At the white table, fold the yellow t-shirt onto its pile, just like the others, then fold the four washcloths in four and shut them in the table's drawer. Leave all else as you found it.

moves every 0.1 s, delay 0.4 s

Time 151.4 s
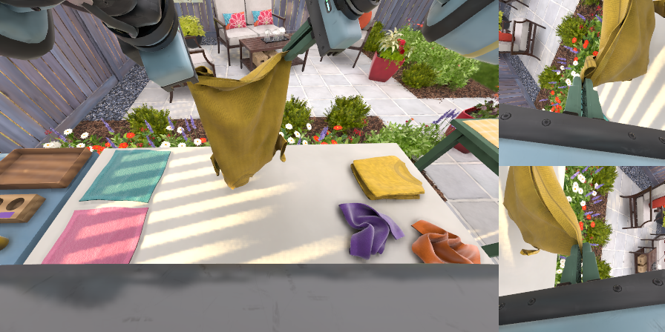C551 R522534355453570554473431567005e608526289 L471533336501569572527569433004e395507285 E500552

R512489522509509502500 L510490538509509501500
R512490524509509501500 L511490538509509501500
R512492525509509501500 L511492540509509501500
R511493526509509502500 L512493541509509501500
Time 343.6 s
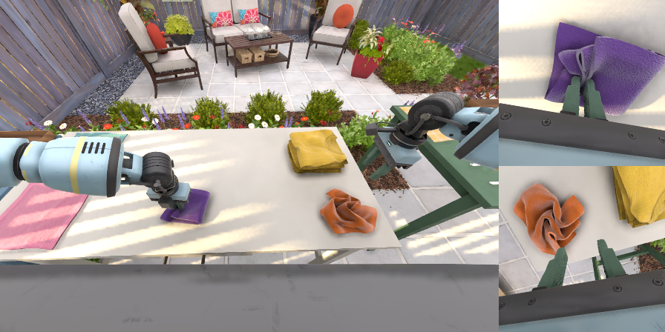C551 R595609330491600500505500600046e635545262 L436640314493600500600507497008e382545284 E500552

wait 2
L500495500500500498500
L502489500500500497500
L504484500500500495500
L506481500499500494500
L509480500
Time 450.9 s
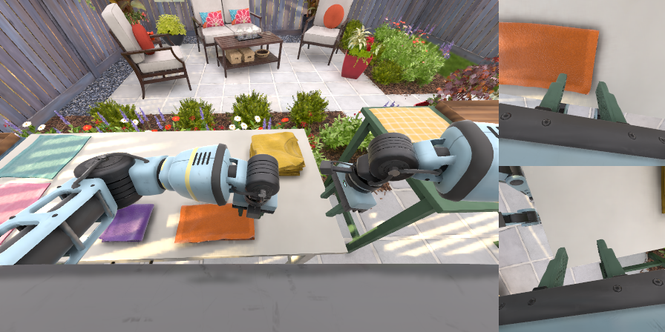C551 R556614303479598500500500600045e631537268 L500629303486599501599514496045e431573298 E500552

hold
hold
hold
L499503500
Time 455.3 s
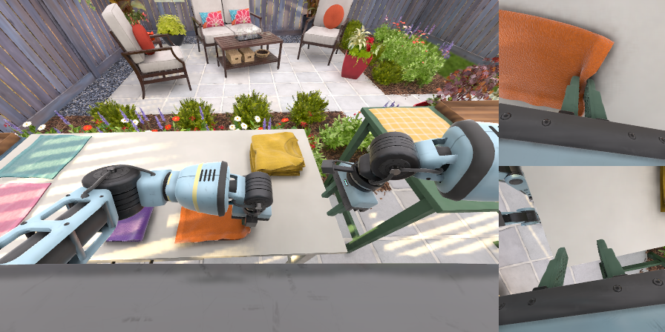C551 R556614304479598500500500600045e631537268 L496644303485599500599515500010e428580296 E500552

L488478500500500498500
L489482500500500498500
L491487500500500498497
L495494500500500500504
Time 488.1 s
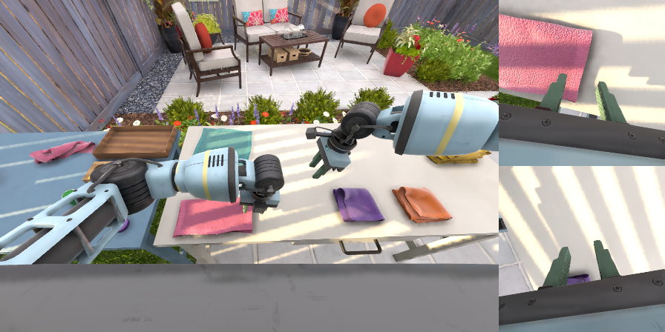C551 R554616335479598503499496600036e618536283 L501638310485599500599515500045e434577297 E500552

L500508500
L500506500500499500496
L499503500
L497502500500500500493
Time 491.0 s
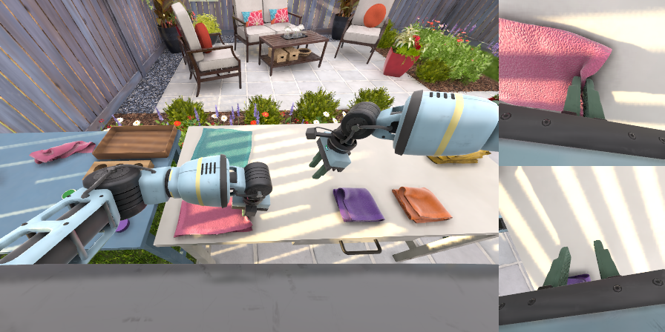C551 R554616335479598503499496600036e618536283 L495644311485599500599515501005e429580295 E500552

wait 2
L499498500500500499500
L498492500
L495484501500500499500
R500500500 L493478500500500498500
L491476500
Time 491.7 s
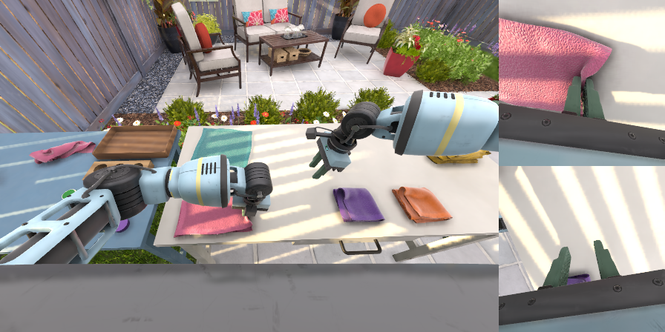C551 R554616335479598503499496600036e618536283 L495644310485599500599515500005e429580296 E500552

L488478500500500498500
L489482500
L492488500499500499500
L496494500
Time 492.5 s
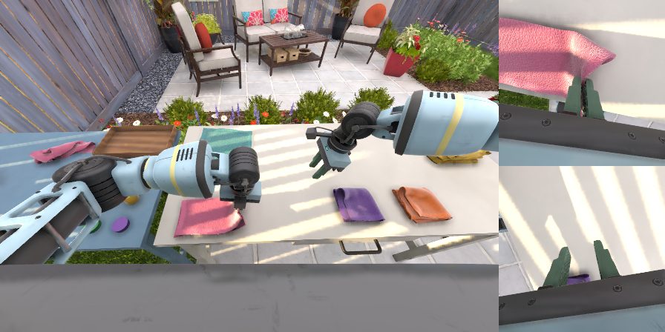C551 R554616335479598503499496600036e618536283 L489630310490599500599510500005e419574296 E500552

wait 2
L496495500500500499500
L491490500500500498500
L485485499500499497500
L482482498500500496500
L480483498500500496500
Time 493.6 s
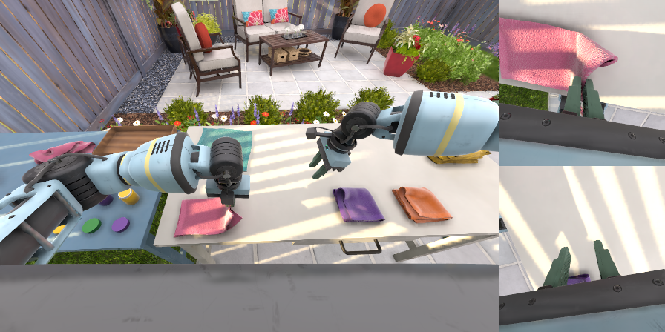C551 R554616335479598503499496600036e618536283 L481622310495600500600505501005e408571294 E500552

L476500497499500492500
L475501497500500491500
L476502497500500491500
L477504497500500492500
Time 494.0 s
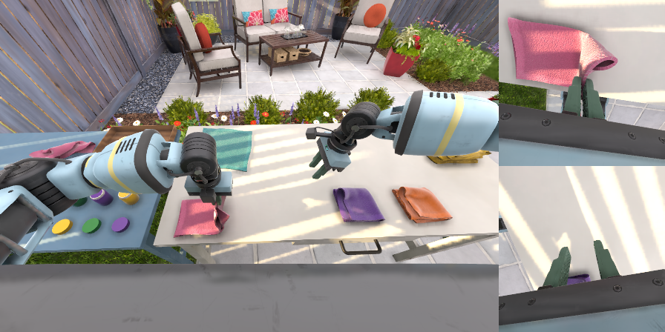C551 R554616335479598503499496600036e618536283 L471619309504600500600496501005e395570288 E500552

L478505498500500492500
L479508498500500492500
L480512497500500493500
L482514498500500493500
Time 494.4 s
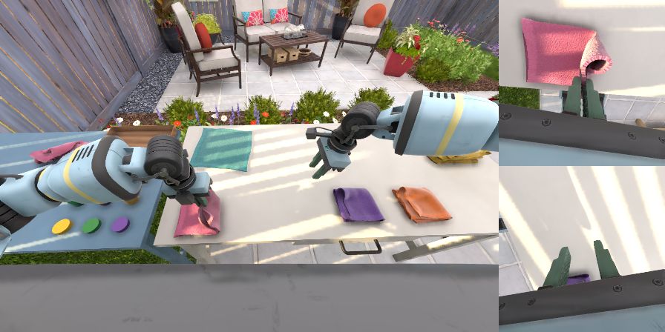C551 R554616335479598503499496600036e618536283 L460620307517599500599483501005e381570277 E500552

L483515499500500493500
L485515499500500494500
L487514499500500495500
L488513500500500496500
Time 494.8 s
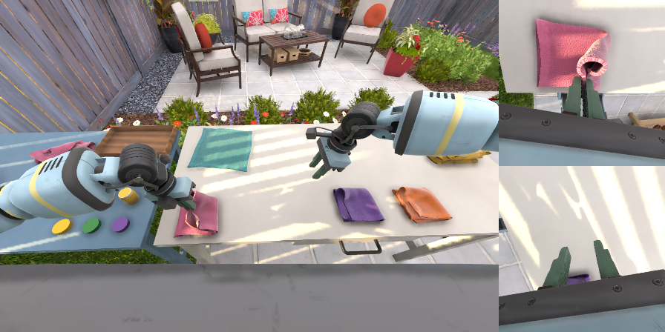C551 R554616335479598503499496600036e618536283 L452625306528596500596472501005e371569266 E500552

L489513500500500496500
L490514500500500496500e494497492
L491514500500500496500
L494510500500500497500
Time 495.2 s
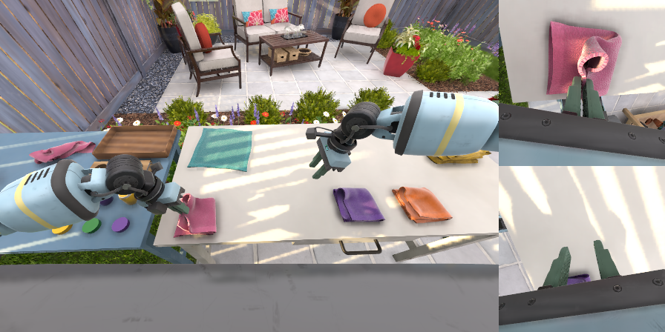C551 R554616335479598503499496600036e618536283 L445631306535594500594465501005e367569259 E500552

L496507500500500498500
hold
hold
L500500500
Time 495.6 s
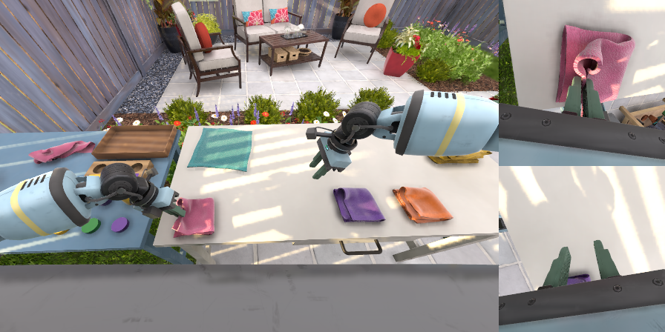C551 R554615334479598503499496600036e618536283 L442636306540592501592460500005e365568255 E500552

hold
L500501500
L500504500500500499500
L499506499500500498510
L498504499500500499506
L497500500500500499513
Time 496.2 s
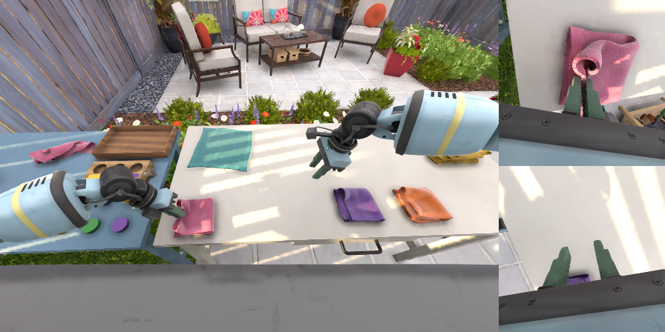C551 R554615334479598503499496600036e618536283 L441637306541591501591459501005e364568255 E500552

L496498500
L495498500500500500524
L495498500
L494498500500500500530
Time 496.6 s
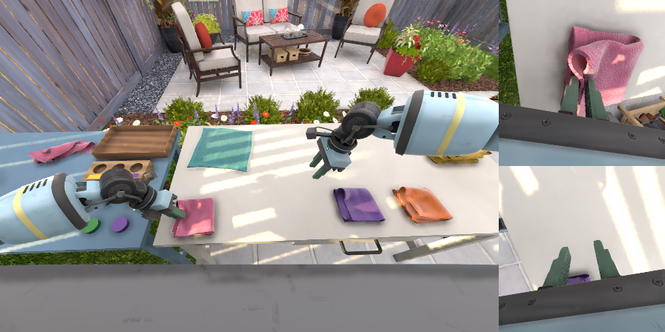C551 R554615334479598503499497600036e618536283 L440639306542591500591458500011e364569254 E500552

L493497500
L492496500500500501505
L490495500
L489494500500500502500
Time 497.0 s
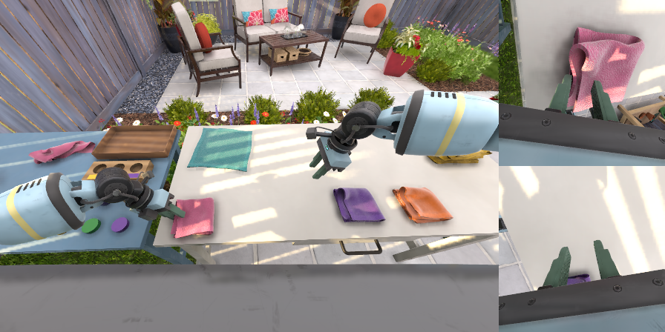C551 R554615334479598503499497600036e618536283 L438638306542591501591458500045e363567252 E500552

L491488500500500504500
L495481500500500506500
L496477500500500507500
L496479500500500507500
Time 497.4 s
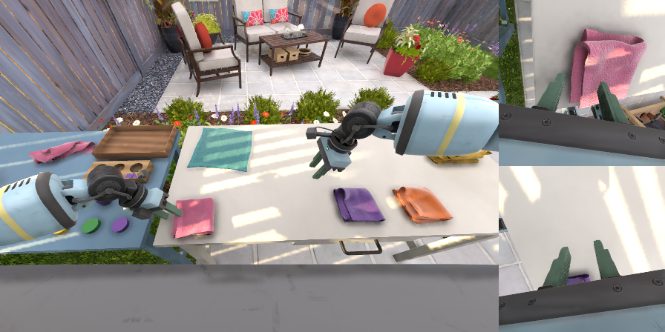C551 R554615334479598503499497600036e618536283 L434636305541591501591459501050e361565251 E500552

L498487500
hold
L500500500499500500500
hold
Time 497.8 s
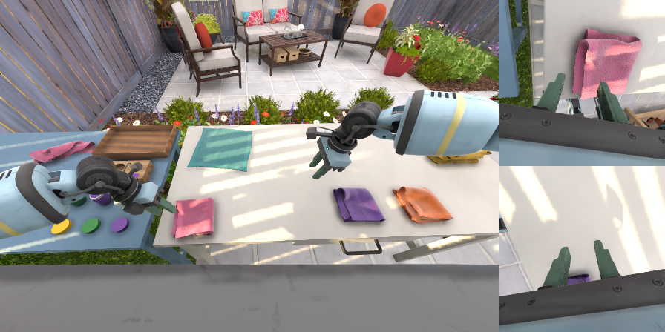C551 R554615334479598503499496600036e618536283 L432627305532595501595468501050e361562251 E500552

hold
B501500500
B509500500
B522500500
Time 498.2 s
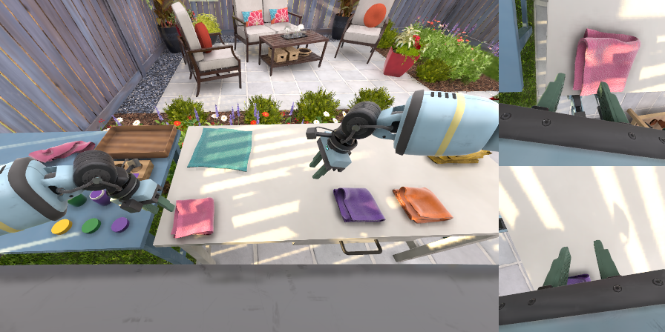C551 R554615334479598503499497600036e618536283 L432626305531595500595469501050e361562252 E500552

B531500500
B527500500
B514500500
hold
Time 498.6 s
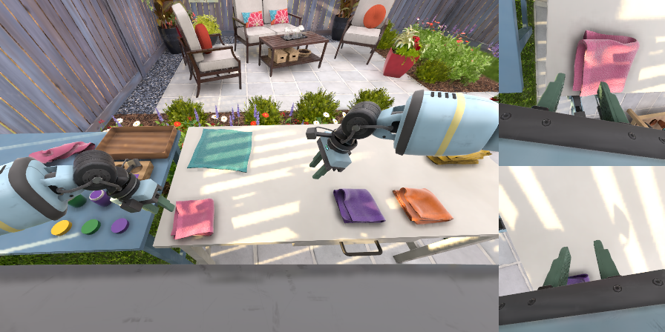C551 R554615335479598504499496600036e618536285 L432625306531595501595469501050e361562253 E500551

hold
hold
hold
hold
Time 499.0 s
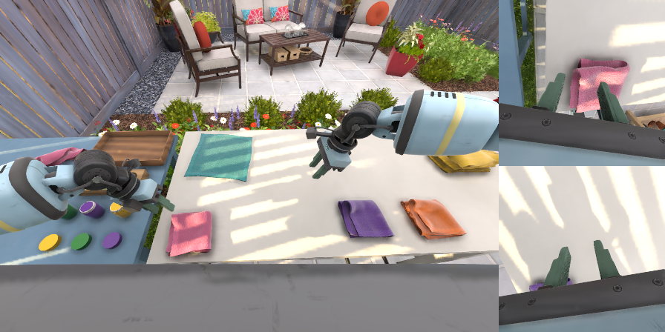C552 R554615334479598503499497600036e618536283 L432626305531595500595469501050e361562251 E500552

hold
hold
R495500501500500500497 L500500503501503500500
R490501503 L500500508502507501497
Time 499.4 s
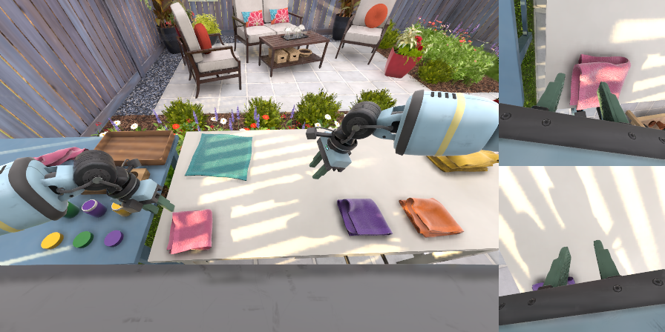C552 R554615334479598503499497600036e618536283 L432626305531595500595469501050e361562251 E500552

R484501504 L501499512503511502500
R480501505500500501500 L501498515504514502500
R478501506 L500498517505516502500
R478502506 L500499517505516503500
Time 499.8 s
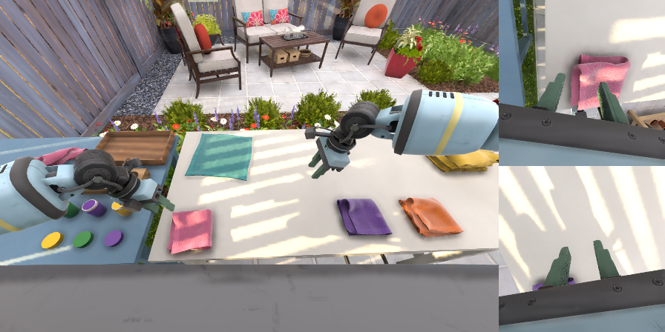C551 R551615335479598503499497600033e617536284 L432626307531595500595469495050e362562253 E500552

R478503506501500500500 L501499517505516503500
R478504506501500501500 L501499516505516503497
R478503506 L501500516505516502500
R477504506 L500500517505515502500
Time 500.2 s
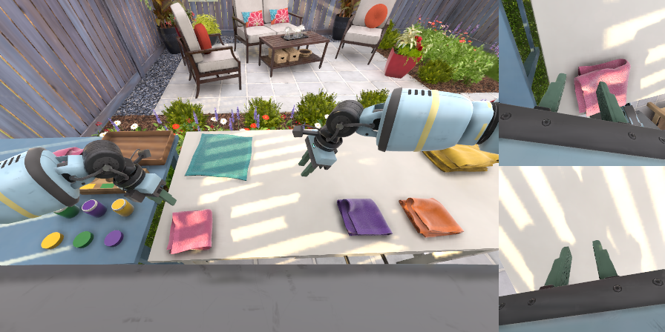C551 R542616337478598503499497600033e610537289 L432625314527596499592474472047e365564259 E500552

R477504506e480500511 L500499517505515502500
R478505507 L501500517505516502497
R478505507501500501500 L501500518505516503500
R479506506 L501500518505516503500
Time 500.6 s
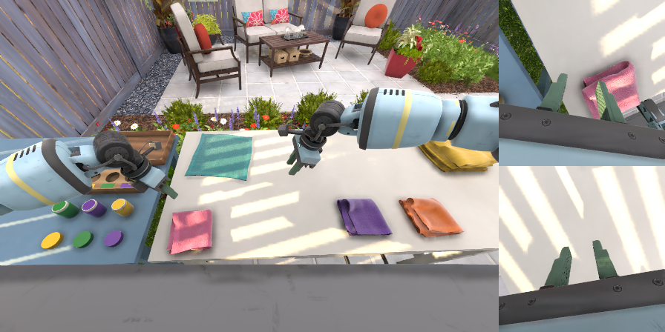C551 R533618340478597504499496600033e603538294 L432625321524597500584480449044e368565264 E500552

R478505507 L501499518505516502500
R478505507 L501500517505515502497
R478506506500500501500 L501500518505515502500
R477506507 L501501518504516502500
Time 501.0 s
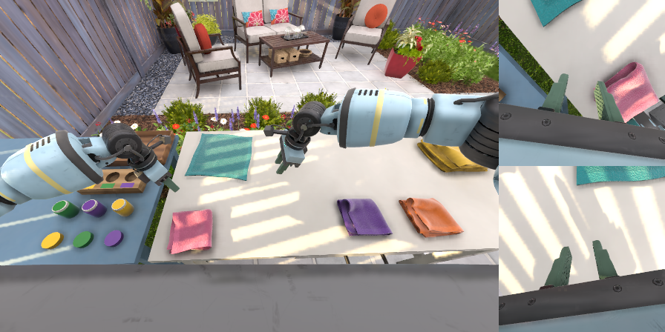C551 R523620343477597504499495600033e594540298 L433624329520598502569487429041e372566269 E500552

R476507508 L502502519504516501500
R474508509 L502503521504516500497
R472509509 L502505523504516499500
R472511509 L502508523504516498500
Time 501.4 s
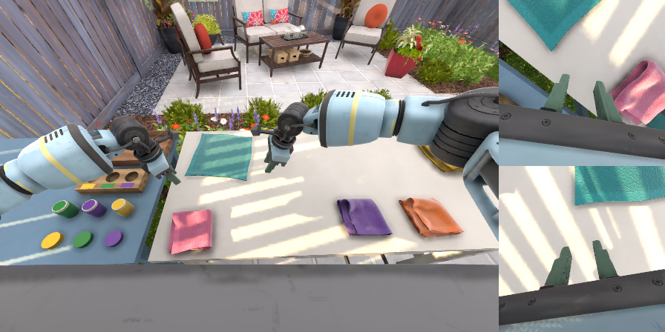C551 R513623346476597504499495600033e585543302 L433625337518598504550494414038e376566274 E500552

R474512509 L502510522504516498500
R477513508 L502511519504516499497
R483513506 L502511514504516499500
R489514504 L501512509504515499500
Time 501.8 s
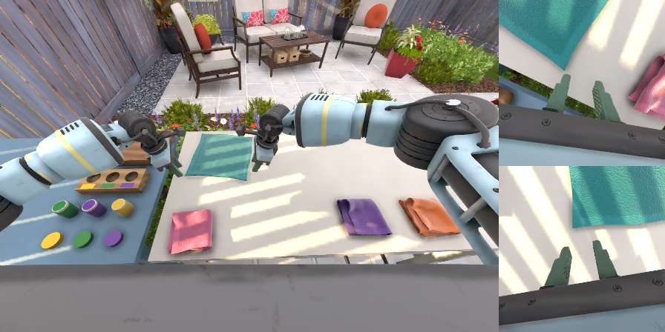C551 R501627350476597504499495600033e573548304 L434627346521598505528499404035e381567279 E500552

R494516502 L500515505503509499500
R498518501 L501518502501504500500
R500517500 L501517500
R500513500 L500513500
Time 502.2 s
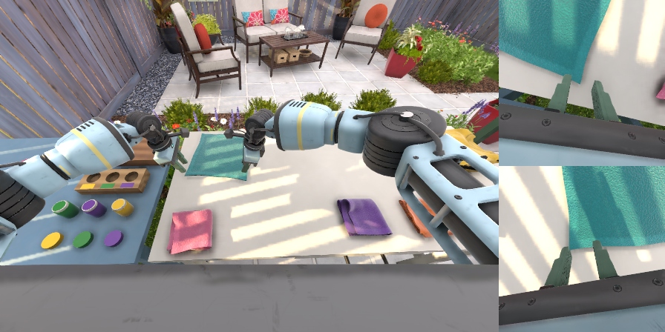C551 R494633353476597504499495600033e563553304 L434632353524597505504504400032e386569282 E500552

R500507500 L500506500
hold
L500500500
hold
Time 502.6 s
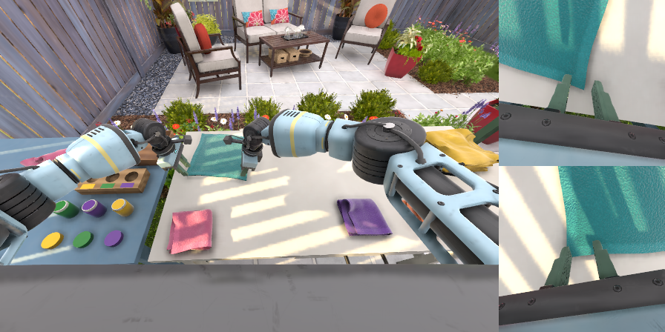C552 R493639353476597504499495600033e560558303 L435639353524597505501505400032e388572282 E500552

hold
R500500497500502500500 L500500499
R500500492500504500500 L500500498
R499501489500506500500e506491501 L499502497
R499503488500508500500 L499503496
R499504491500508500500 L500504497
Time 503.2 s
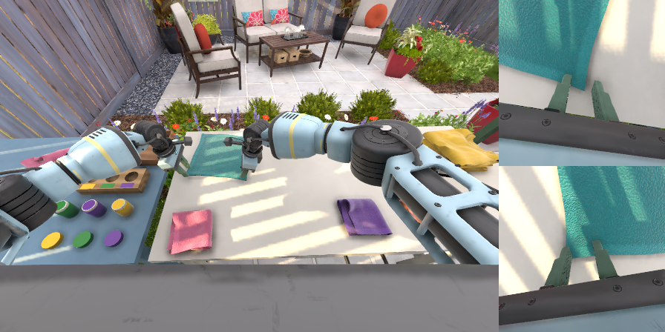C551 R493640353476597505499495600033e561558303 L435639353524597505501505400032e388573282 E500552

R500505494500507500500 L500505499
R500506497500505500500 L500507500
R500508499 L500507500
R499508500 L500507500
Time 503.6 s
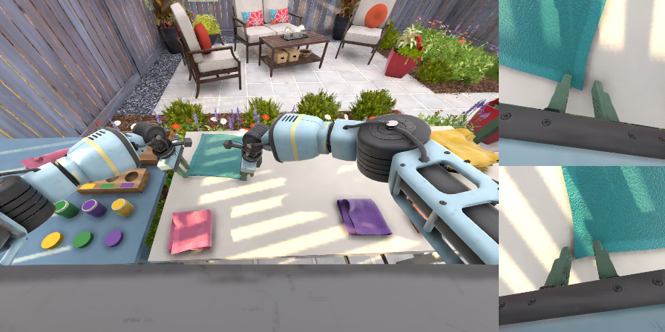C551 R493641348477597507509495599033e563555304 L434640352524597505501505400032e387573282 E500552

R500506501500500500494 L500505500500500500495
R500502502 L500503502
R501501503500500500493 L500502503500500500494
R501502504 L500501504500500500495
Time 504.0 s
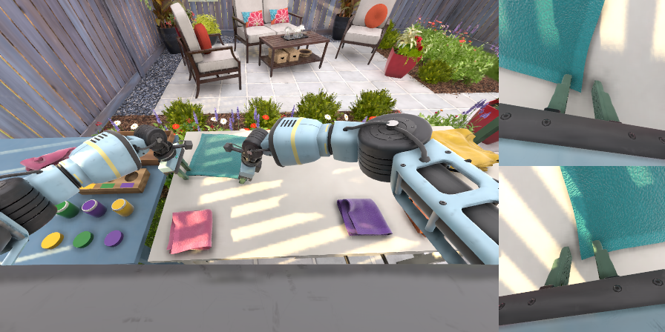C551 R493644347477597509515495599033e562556304 L434643352524597505501505400032e388574281 E500552

R501502505500500500495 L500501505500500500494
R501501505 L500502504500500500495
R500502504500500500495 L500502504500500500494
R500502504 L500502504
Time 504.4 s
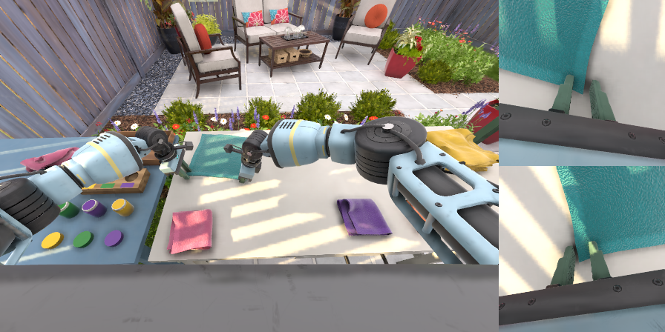C551 R493645348477597509515495599021e562557304 L434644353524597505501505400022e389575282 E500552

R501502504 L500502504500500500497
hold
hold
hold
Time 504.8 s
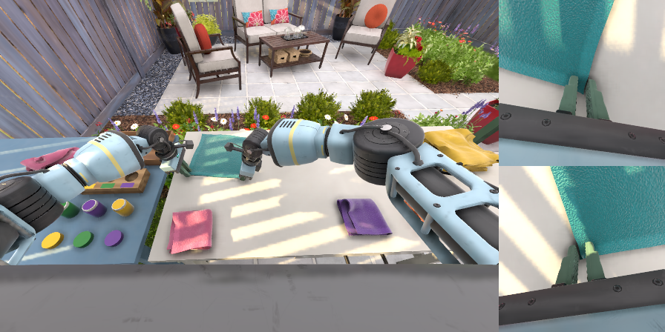C551 R493645350477597509515494599013e561558304 L434644355524597506501505400014e390575283 E500552

R500502501500500500496 L500502501500500500496
hold
R501502500499500500497
R501502500499500500497
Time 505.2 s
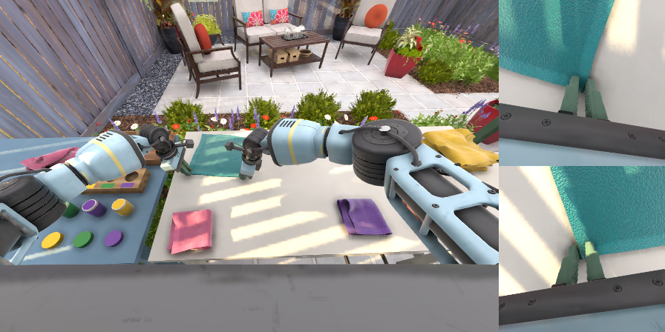C551 R493645351477597509515494599013e561558304 L434644355524597506501506400011e391575284 E500552

L499502500499500500497
R501503500500500499497 L499502500499500500504
L499502500500500500504
hold
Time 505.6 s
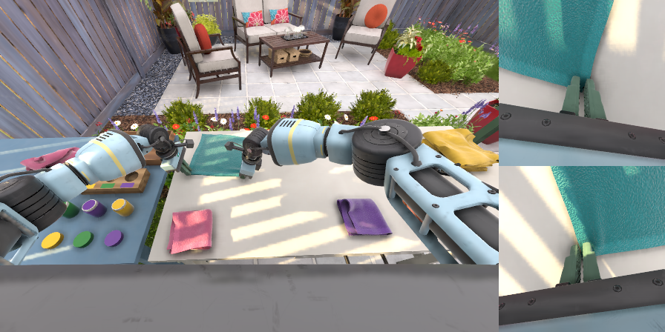C551 R493645351477597509515495599003e561558304 L434644355524597506501506400009e391575284 E500552

R501502500500500500504
hold
hold
hold
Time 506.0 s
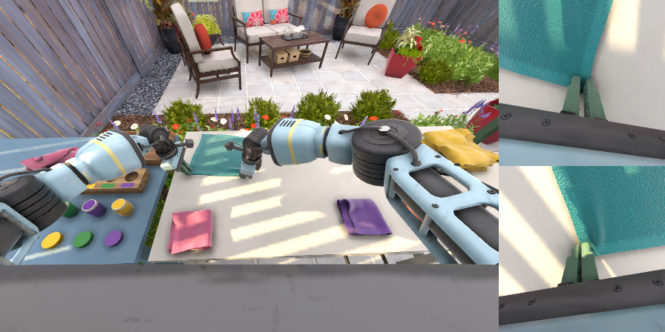C551 R493645351477597509515494599003e561558304 L434644355525597506501506400008e391575284 E500552

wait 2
R501499500 L500499500
R501496499 L500495499
R501491498 L501491498
R501487498500498500500 L502488496
R503486498500496500500 L504487493
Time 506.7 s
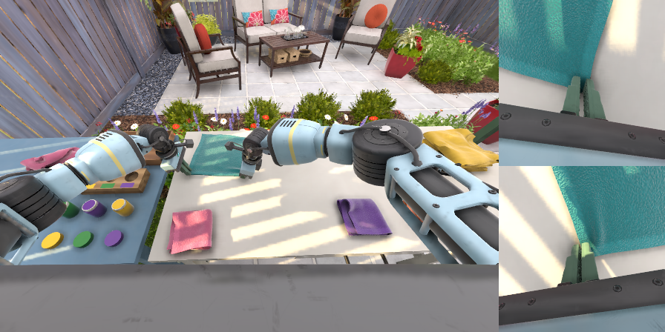C551 R493644351477597509515494599003e561558304 L434644355525597506501506400008e391575283 E500552

R505489497499496500500 L505488491
R506491498499496500500 L506491491e494493498
R506494499500497500500 L506493492
R503497499 L503496495
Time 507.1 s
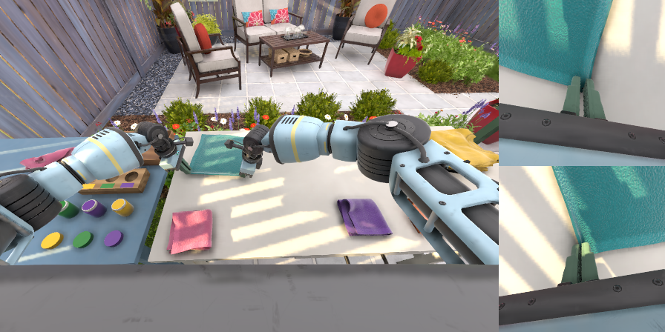C551 R494640350477597509513494599003e564554304 L435639354525597506501506400007e388573282 E500552

hold
R500500500
hold
R501500500500499500500 L501500499
